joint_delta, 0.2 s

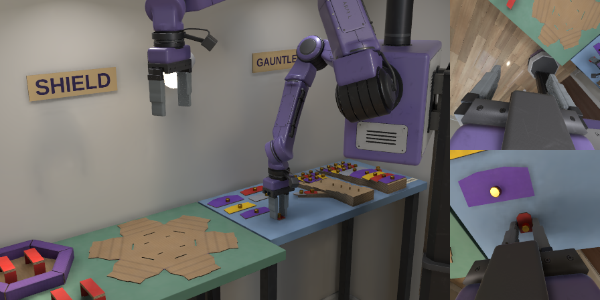R joints 99 19 31 104 -87 -39 122, 398 -151 16, 0 0 -100, -47 -88 0, 30. L joints 161 -15 -35 102 49 -86 -14, 445 382 467, 0 0 -100, 0 -100 0, 94. Torso joints 835. Base. Camera -135 1314 687, 42 -86 -28, -90 -44 -2

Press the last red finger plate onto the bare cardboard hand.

R499499500498502500497500 L499500500499500500500500 B500500500
